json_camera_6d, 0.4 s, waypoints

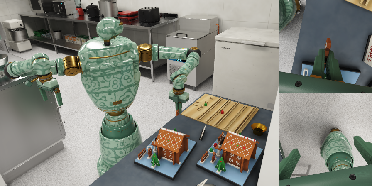R -451 40 1188, 9 88 46, -84 -19 51, 110. L 235 102 1369, 9 88 47, 80 22 -56, 6. Base. Camera 871, -9 -88 -47
{"right": {"position": [-0.451, 0.040, 1.188], "rotation": [-0.535, 0.434, -0.725, -0.840, -0.187, 0.509], "gripper": 0.110}, "left": {"position": [0.235, 0.102, 1.369], "rotation": [0.591, -0.429, 0.683, 0.802, 0.218, -0.557], "gripper": 0.006}, "base": [0.000, 0.000, 0.000]}

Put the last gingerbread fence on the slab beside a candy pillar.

{"right": {"position": [-0.451, 0.040, 1.188], "rotation": [-0.535, 0.434, -0.724, -0.840, -0.186, 0.509], "gripper": 0.110}, "left": {"position": [0.127, 0.173, 1.307], "rotation": [0.565, -0.427, 0.706, 0.821, 0.202, -0.534], "gripper": 0.006}, "base": [0.000, 0.000, 0.000]}
